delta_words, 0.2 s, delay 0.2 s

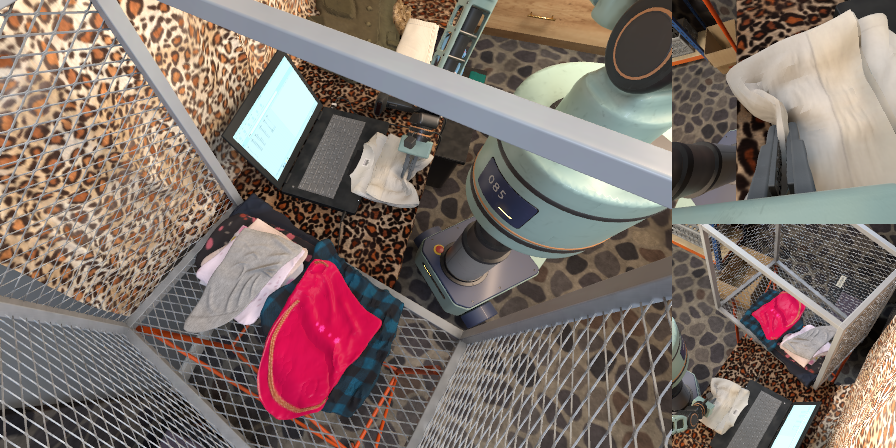R 164 788 504, -27 69 -67, -93 0 37, 5. Camera 1510, -4 90 43, 100 4 0

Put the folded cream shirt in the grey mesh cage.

R left 4 up 22 away 1 tipaway 0 open 1
